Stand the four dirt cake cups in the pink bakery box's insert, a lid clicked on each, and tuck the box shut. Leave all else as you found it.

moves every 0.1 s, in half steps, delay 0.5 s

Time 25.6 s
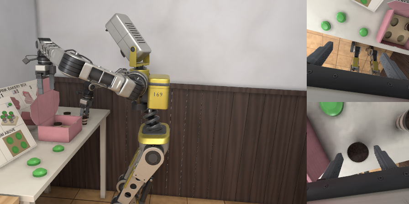C514 R388636674480598504519500598072e451569721 L374567559500600500506500600110e421528506

hold
R500500500
hold
hold
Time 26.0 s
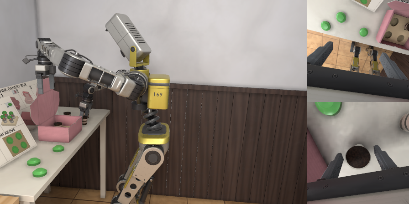C514 R388639674479598504519500598072e451570720 L374567559500600500506500600110e421528506

hold
R498460496500500500490e498480503
R497420488
R492400471500498500500
R489402453500496500500
R486408438500494500500
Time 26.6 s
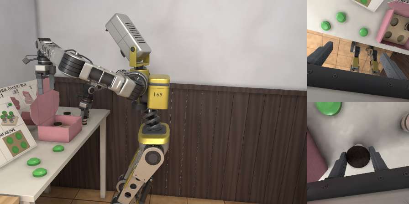C514 R388639674479598504519500598050e451570720 L374567559500600500506500600110e421528506

R483418428501494498500
R479434417501494498500e432474454
R478456406500494500500
R477490400500494500500
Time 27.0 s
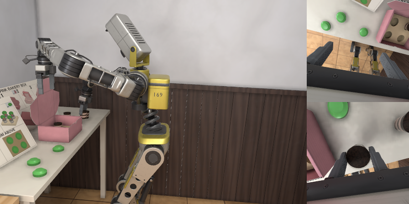C514 R387623670479598504518500598050e447564719 L374567559500600500506500600110e421528506

R476520402499494502500
R481542421
R488546447499496502500
R496530473
